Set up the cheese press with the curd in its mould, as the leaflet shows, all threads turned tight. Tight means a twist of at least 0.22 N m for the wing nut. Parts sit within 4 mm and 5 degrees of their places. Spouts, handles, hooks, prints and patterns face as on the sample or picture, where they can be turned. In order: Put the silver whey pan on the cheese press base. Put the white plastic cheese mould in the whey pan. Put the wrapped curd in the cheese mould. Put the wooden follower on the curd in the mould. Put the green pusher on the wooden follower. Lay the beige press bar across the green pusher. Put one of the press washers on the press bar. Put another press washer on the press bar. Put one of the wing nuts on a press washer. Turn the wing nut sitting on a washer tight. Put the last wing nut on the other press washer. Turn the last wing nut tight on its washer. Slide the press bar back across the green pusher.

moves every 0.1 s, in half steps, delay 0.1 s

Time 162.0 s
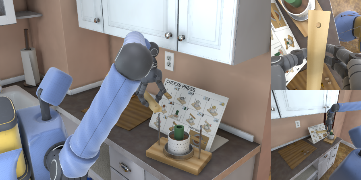C523 R523660595500600503407501464034t500472676i515528677m485528678e498572479

R564494418496464498500e478500454
R566498422498464498500e480502460
R570502422498464498500e502514460
R570506424498466498500e522522462
R566510430496468498500e516518470
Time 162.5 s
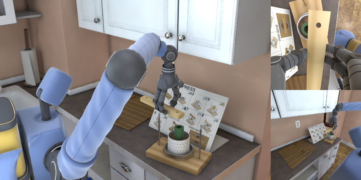C523 R542660572499600502425501434034t500472676i515528677m485528678e497576465

R558512438496470498500e504512478
R542510456498476496500e500508484
R526510472498484496500
R512506486
hold
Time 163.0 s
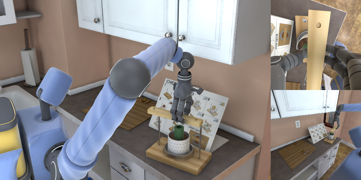C523 R554663559500600501441501419034t500472676i515528677m485528678e498578461

hold
hold
R504498510500500502500
R514502520500500504500
R522506528500500504500
